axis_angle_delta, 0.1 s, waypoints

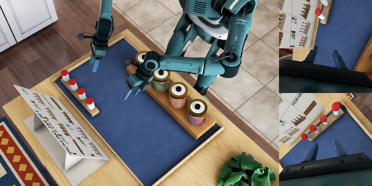R 647 -91 171, 44 2 -90, -42 -88 -22, 51. L 627 153 184, 46 -15 -87, -88 -3 -47, 51. Base. Camera 1124 849 1497, -34 -43 -84, -76 65 -2

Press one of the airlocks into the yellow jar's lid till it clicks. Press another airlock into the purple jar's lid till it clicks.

right position: 3.7 -3.8 -0.9; rotation: -0.40 -0.56 0.72 8.3
left position: 3.5 -3.9 -1.1; rotation: -0.55 -0.18 0.81 15.3
